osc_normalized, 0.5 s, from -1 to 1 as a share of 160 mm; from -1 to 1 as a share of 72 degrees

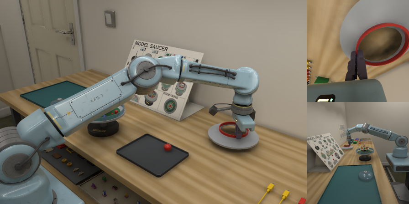R 679 -314 56, 0 0 -100, 71 70 0, 2. Base. Camera -133 -666 552, 67 62 -41, 68 -74 0

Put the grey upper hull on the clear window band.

[-0.237, 0.388, 0.303, 0.005, 0.002, 0.069, 1.00, 0.000, 0.000, 0.000]
